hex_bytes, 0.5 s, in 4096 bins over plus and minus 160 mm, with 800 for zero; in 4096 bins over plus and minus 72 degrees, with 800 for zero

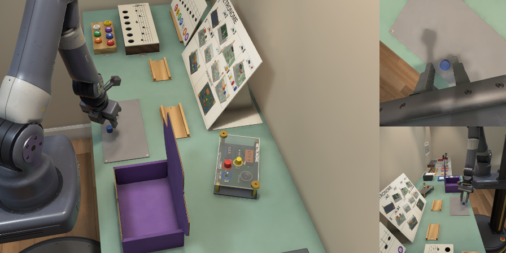R -233 1011 1002, 11 95 30, 93 1 -37, 34. Base. Camera 1054, 2 71 70, 100 -3 0

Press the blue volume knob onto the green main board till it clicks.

802813808800800800B1D800800800
